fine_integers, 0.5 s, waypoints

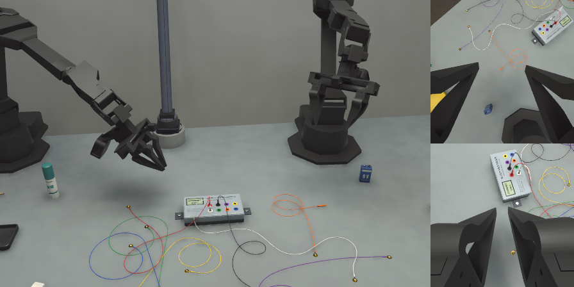R 314 8 109, 16 59 -79, 98 -17 7, 16. L 330 399 219, 40 -27 -88, -62 -78 -5, 66. Camera 1170 129 651, -87 1 -49, 2 100 -2
31361,819,10880,-20235,-17436,-7519,1632,33005,39938,21923,27598,-9886,7346,6600

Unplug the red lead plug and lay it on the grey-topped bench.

35408,9943,6801,-20921,-16094,-7829,1632,33002,39939,21926,27598,-9884,7347,6600
